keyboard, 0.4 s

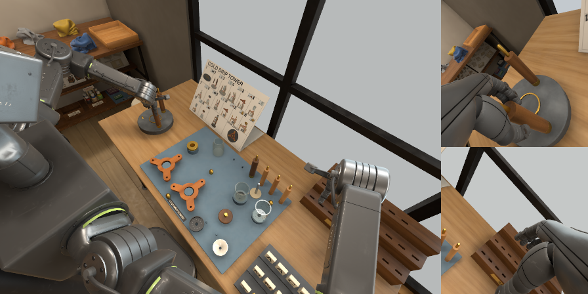R 306 485 255, 0 100 0, 66 0 75, 81, tips 13 -10 103, 18 89 104, 3 90 105, -11 90 102, -24 88 86. L -297 678 751, 1 100 -2, 35 -2 -94, 30, tips 13 -19 104, 20 -61 106, 5 -62 106, -8 -33 55, -18 -33 49. Base. Camera 820, 2 78 62, 100 -3 0

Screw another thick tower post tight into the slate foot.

R> d1 L> a4 r3 w1 i1 q25 j1 x1 little 0 1 1
